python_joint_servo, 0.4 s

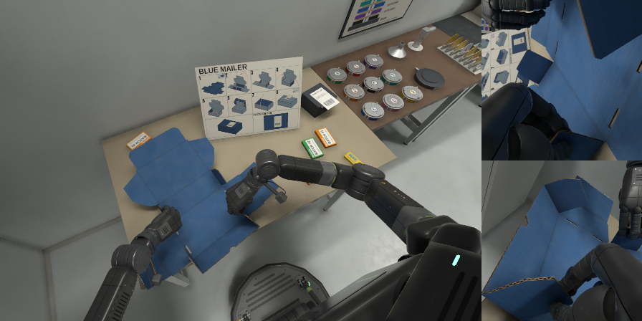R joints 53 20 -62 92 77 -72 -36, 406 38 57, -6 0 -100, -7 100 1, 0, tips 14 40 123, 21 50 125, 8 54 126, -12 47 122, -27 49 110. L joints 45 68 -64 105 87 -25 -77, 490 271 61, 64 5 -77, -7 100 0, 0, tips 13 -40 124, 20 -53 124, 2 -52 125, -12 -51 123, -27 -48 108. Torso joints 279. Base. Camera 156 176 885, 45 -24 -86, -45 -89 1
right.servo_j([0.930, 0.341, -1.086, 1.599, 1.340, -1.249, -0.623])
right.gripper.move(0.000)
right.move_thumb(0.014, 0.040, 0.123)
right.move_index(0.021, 0.050, 0.125)
right.move_middle(0.008, 0.054, 0.126)
right.move_ring(-0.012, 0.047, 0.122)
right.move_little(-0.027, 0.049, 0.110)
left.servo_j([0.783, 1.194, -1.117, 1.841, 1.515, -0.443, -1.341])
left.gripper.move(0.000)
left.move_thumb(0.013, -0.040, 0.124)
left.move_index(0.020, -0.053, 0.124)
left.move_middle(0.002, -0.052, 0.125)
left.move_ring(-0.012, -0.051, 0.123)
left.move_little(-0.027, -0.048, 0.108)
torso.move(0.279)
base.move(0.000, 0.000, 0.000)

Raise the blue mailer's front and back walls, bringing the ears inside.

right.servo_j([0.938, 0.290, -1.085, 1.446, 1.383, -1.260, -0.705])
right.move_thumb(0.021, 0.066, 0.111)
right.move_index(0.019, 0.034, 0.116)
right.move_middle(0.005, 0.037, 0.118)
right.move_ring(-0.012, 0.048, 0.122)
right.move_little(-0.027, 0.049, 0.109)
left.servo_j([0.659, 1.233, -1.130, 1.911, 1.297, -0.237, -1.249])
left.move_thumb(0.020, -0.070, 0.108)
left.move_index(0.019, -0.038, 0.118)
left.move_middle(0.004, -0.041, 0.119)
left.move_ring(-0.012, -0.044, 0.119)
left.move_little(-0.027, -0.048, 0.109)
torso.move(0.278)
